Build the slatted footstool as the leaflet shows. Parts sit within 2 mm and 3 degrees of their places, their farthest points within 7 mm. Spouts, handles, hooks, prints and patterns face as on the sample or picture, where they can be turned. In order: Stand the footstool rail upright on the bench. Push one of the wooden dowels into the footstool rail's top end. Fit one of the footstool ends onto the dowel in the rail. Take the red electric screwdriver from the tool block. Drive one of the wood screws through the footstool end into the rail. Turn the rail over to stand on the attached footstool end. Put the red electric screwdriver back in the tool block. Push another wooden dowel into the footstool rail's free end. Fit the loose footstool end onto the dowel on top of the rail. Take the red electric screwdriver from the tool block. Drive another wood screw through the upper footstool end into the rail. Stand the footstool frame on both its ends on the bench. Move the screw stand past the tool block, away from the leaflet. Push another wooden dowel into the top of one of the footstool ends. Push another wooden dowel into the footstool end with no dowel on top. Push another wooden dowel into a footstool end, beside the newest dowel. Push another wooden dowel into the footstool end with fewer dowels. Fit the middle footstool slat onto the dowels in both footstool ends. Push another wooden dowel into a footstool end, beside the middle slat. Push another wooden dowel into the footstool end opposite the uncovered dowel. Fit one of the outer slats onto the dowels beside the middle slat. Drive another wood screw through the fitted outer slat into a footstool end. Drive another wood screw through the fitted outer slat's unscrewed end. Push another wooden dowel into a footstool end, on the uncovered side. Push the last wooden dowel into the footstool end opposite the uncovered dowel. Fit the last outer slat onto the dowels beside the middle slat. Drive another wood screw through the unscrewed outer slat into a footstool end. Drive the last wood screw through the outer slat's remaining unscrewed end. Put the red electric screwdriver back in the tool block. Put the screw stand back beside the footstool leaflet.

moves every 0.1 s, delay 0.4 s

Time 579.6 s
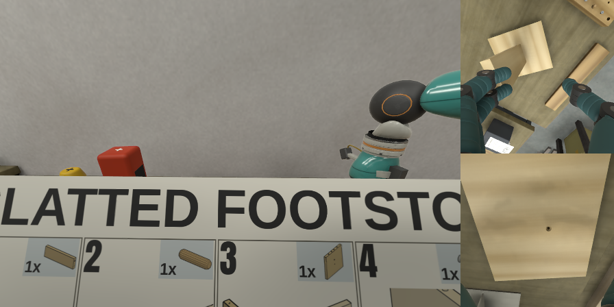C522 R571563321500600501598499520126t500398626i512602629m488602629e616488263 L392501275500600508546507411061t500540645i512461647m488461647e363452203 E500522

Rt500502501i500498501m500498501
Rt500508508i500491507m500491507
Rt500517514i500482513m500482513
Rt500523517i500476515m500476515
Rt500520513i500479512m500479512
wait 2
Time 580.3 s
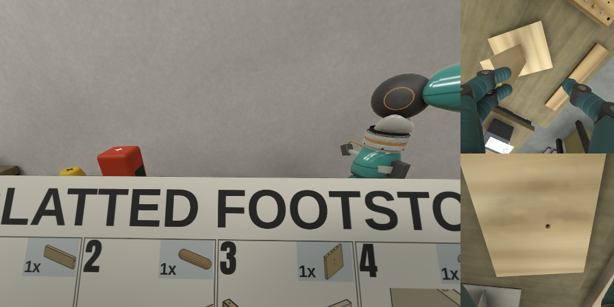C522 R571561321500600500598499520126t500400627i512600630m488600630e616487263 L392501275500600508546507411061t500540645i512461647m488461647e363452203 E500522

hold
R501500500t500502501i500498501m500497501 L502500500t500499500i500501500m500501500
R506499502499500503500t500510500i500490500m500489500 L512500503500498499500t500495500i500505500m500505500
R513497503498500506500t500512500i500487500m500487500 L525500507500495498500
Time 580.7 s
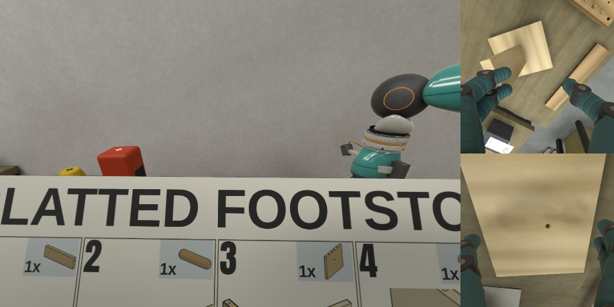C522 R571561321500600500598500520126t500423644i512577645m488576645e616487263 L392501275500600508546507411061t500540645i512461647m488461647e363452203 E500522

R520495504497500510500t500511500i500489500m500488500 L539500510499492498500i500505500m500505500
R524494505497500513500t500508500i500489500m500488500 L548500512499490497500t500489498i500508499m500508499
R526494506497500514500t500507500i500488500m500488500 L553500513499489496500t500499500i500501500m500501500
R526493506497500514500t500506500i500488500m500488500 L553500514500489496500
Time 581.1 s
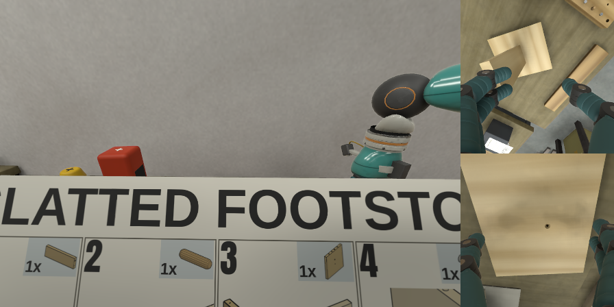C522 R572561321499600500598501520126t500427646i512572647m488571647e617487263 L394501276500600508547507412059t500539645i512462647m488462647e363451204 E500522

R521494504498500512500t500506499i500489500m500488500 L552501514500490496500i500498500m500498500e520471539
R515496503499500509500t500507499i500488500m500488500 L552501513499490496500
R508498502t500507500i500488500m500488500 L552499513499489496500
Rt500508500i500488500m500488500 L553500514500489496500
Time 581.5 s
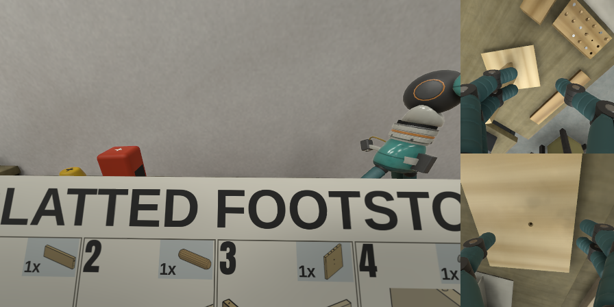C522 R581559323481598496596519519098t500440646i512556647m488555647e621486258 L413501281503600507559503419044t500530645i512469646m488469646e366441218 E500522

Rt500509500i500495500m500495500 L552500514500490496500
Rt500510500i500495500m500495500 L552500513499490496500e537481536
Rt500509500i500496500 L553500514499489496500e540482534
Ri500499500m500499500 L553500514499489496500e541487531
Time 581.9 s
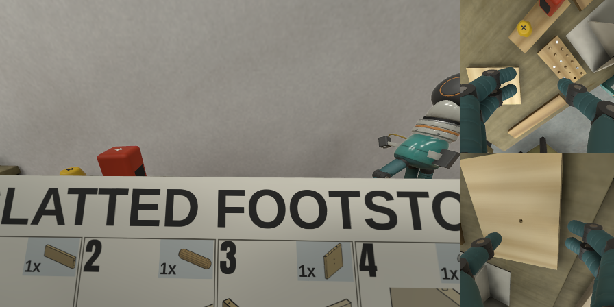C522 R587557325468595493593532519076t500448645i512542647m488541647e622487256 L436501287507600506571499430050t500534645i512467646m488467647e377429236 E500522

Rt500504499i500495499m500495499 L552501514499490496500e542492530
Rt500503500i500499500m500499500 L553499514499490496500e543494527
Rt500504500i500496500m500497500 L552501513498490497500e544496525
Rt500512498i500491499m500492499 L553500513499490496500e545497521
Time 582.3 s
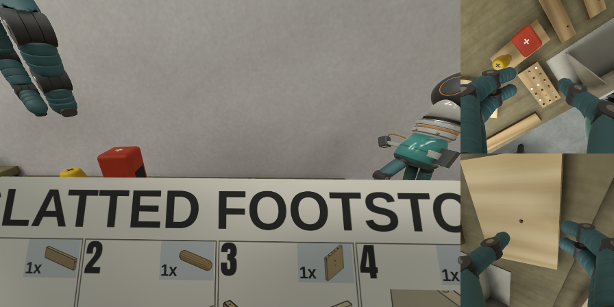C522 R587557325469595494593532519059t500459646i512535647m488534647e622487256 L460501293511599507581495442050t500534645i512467646m488467646e393420252 E500522

Rt500503500i500498500m500499500 L553501514499490496500e545500519
Ri500502500m500503500 L552500514499490496500
Rt500496501 L551506513498489496500
Ri500504500 L549514513498489496500
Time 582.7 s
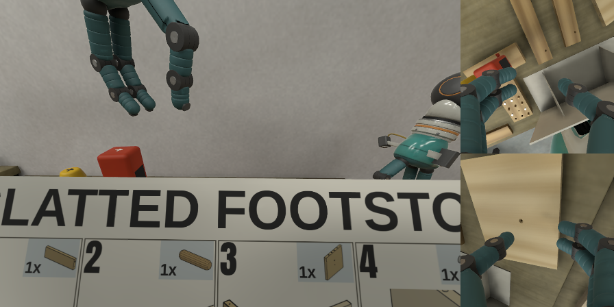C522 R587556325469595494593532519051t500463645i512533647m488532646e622487256 L483501299515599506589489455050t500534645i512467646m488467646e412417264 E500522

L543525511498489496500
L537535510498490496500
L533542509498490496500e535524513
L532544509498490496500
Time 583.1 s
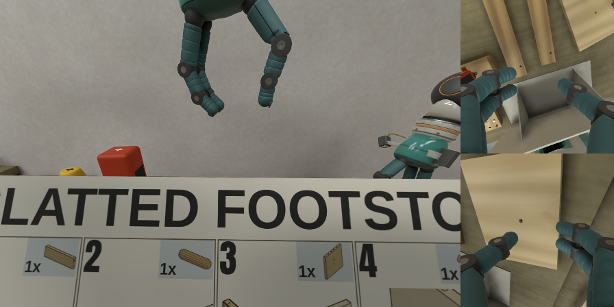C522 R587557325469595494593532519045t500468645i512530646m488530646e622487257 L503502304519598506593484468050t500534645i512467646m488467646e432419272 E500522

L531544508498490497500
L531544508498490496500
L531543508498490496500
L531544508498490496500
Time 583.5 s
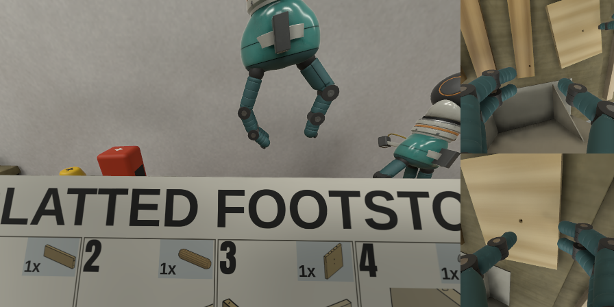C522 R587557325469595493593532519049t500466645i512533646m488533646e622487256 L523516309523597505596477486050t500534645i512467646m488467646e448428279 E500522

L532544508498490496500
L531543508498490497500
L526535507498491497500
L519525505499494498500
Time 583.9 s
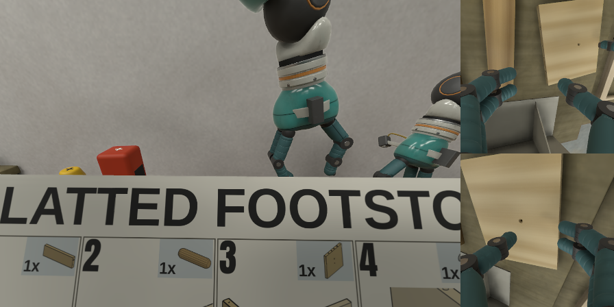C522 R587556325469595493593532519049t500466645i512533646m488533646e622487257 L537535313527596505596472501050t500534645i512467646m488467646e462443282 E500522

R500500500 L510513503500497499500
hold
hold
L499500500
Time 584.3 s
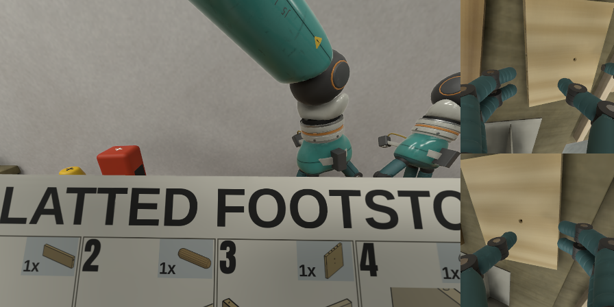C522 R587557325469595493593532519049t500466645i512533646m488533646e622487256 L550553316531595506594469516050t500534645i512467646m488467646e474462282 E500522

hold
hold
R500507500 L503507501
R499514500500499501500 L505514501500499499500
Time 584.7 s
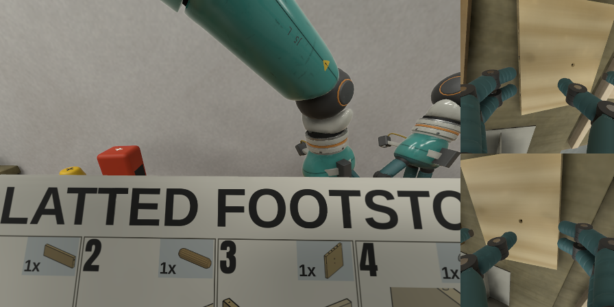C522 R587557325469595493593532519049t500466645i512533646m488533646e622487257 L552557317532595506593468519050t500534645i512467646m488467646e477466281 E500522

R499518500 L505519500
R499517501 L504518501
R499515500 L502515500
R500512500 L501512499
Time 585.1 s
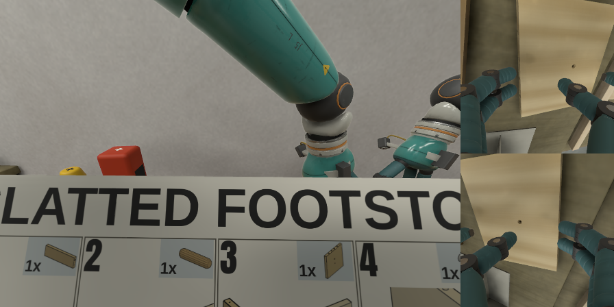C522 R587559325469595493593532519049t500466645i512533646m488533646e622487257 L553559317532595506593468519050t500534645i512467646m488467646e477467281 E500522

R500508500 L500509500
R500506500 L500507500
R500503500
hold
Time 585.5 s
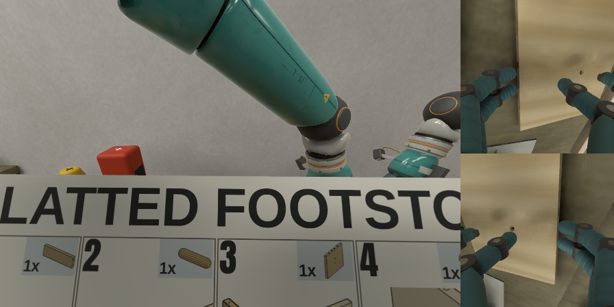C522 R587566325468594493592533520049t500466645i512533646m488533646e620491257 L554566318532594507592467520050t500534645i512467646m488467646e480475279 E500522

L500500500
hold
hold
R498500499 L503500500
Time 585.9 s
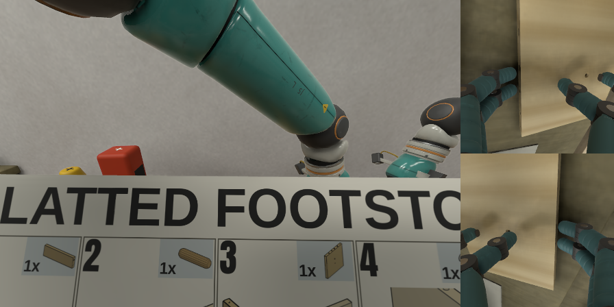C522 R587568325468594493592533520049t500466645i512533646m488533646e619493257 L554568317532594507592467520050t500534645i512467646m488467646e480477278 E500522

R495500499 L506500501
R493501499 L507500501
R492501498 L507500501
R491500498 L508499502
R491501498i500496500m500496500 L508500502m500503500
R491501498i500493500m500494500 L508500501i500506500m500506500
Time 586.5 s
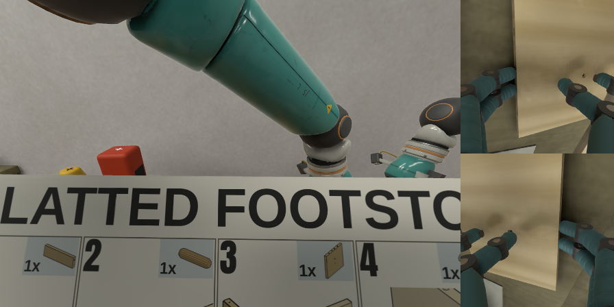C522 R586568324468595493592533520050t500466645i512534646m488534646e620493257 L556568318532594507592467520050t500534645i512466646m488467646e481478278 E500522

R490502498i500491500m500491500 L508500501i500509500m500509500
R490502498i500489500m500489500 L509500500i500511500m500511500
R489502498i500486499m500487499 L510500500i500513499m500514499
R488502498i500484499m500485499 L510500500i500515499m500516499
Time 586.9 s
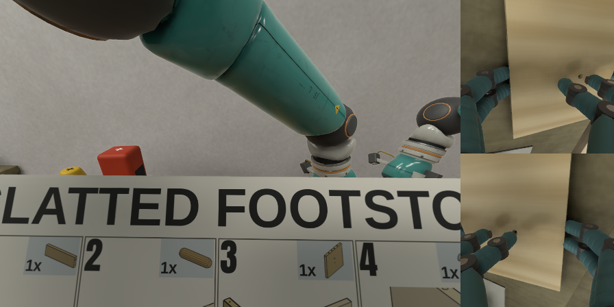C522 R584568324469595494593532519056t500466645i512540647m488540647e620493257 L557568319531595506593468520057t500534645i512460647m488460647e484481276 E500522

R487502498i500482498m500483498 L510500500i500518498m500518498
R487502498i500480498m500481498 L511500500i500520498m500520498
R486502498i500478497m500479498 L511500500i500521498m500522498
Ri500476497m500477497 Li500523497m500524497
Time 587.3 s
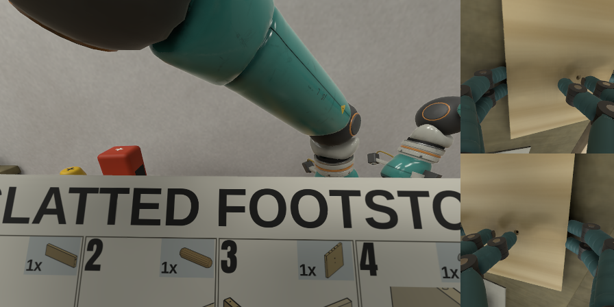C522 R584567324470595494593530519059t500466645i512542647m488542647e620493257 L558568319530595506593469520059t500534645i512458647m488457647e486483274 E500522

Ri500474496m500476497 Li500525497m500526497
Ri500473496m500474496 Li500527496m500528496
Ri500471495m500473496 Li500528495m500529495
Ri500469494m500471495 Li500529495m500531495
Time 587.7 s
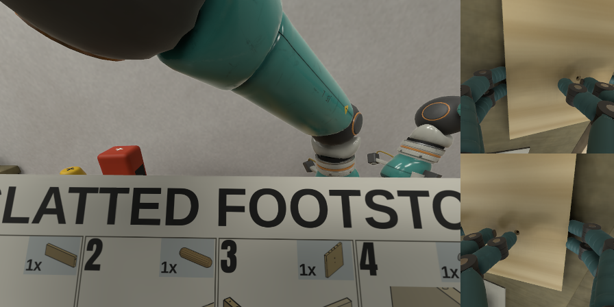C522 R584567324471596494594529519059t500466645i512543647m488542647e620492257 L559568319529595506593470520060t500534645i512458647m488457647e488484273 E500522

Ri500468494m500470495 Li500530494m500531494
Ri500467493m500469494 Li500530494m500532494
Ri500466493m500469494 Li500531494m500533493
R482499498i500466492m500468493 L512497499i500531493m500534493
R482496498i500465492m500467493 L512494499i500532493m500534492
R481489498i500464491m500467492 L511486499i500532492m500535492
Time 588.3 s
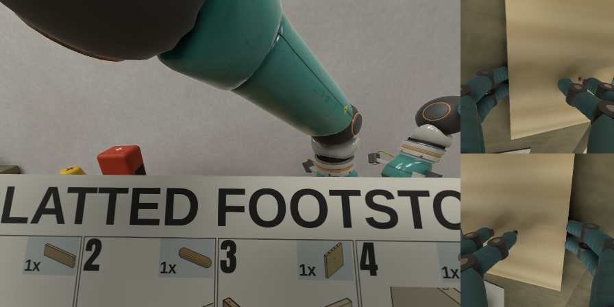C522 R584568324472596494594529519057t500466645i512541647m488540647e620492257 L558568319529596506593471520056t500534645i512461647m488460647e488484273 E500522

R479481499i500464490m500466491 L509477500i500533492m500535491
R475472501i500464490m500466491 L506468502m500536491
R472465502i500464490m500467491 L503462503i500533491m500536490
R470462503m500467491 L501457504i500533491m500536490
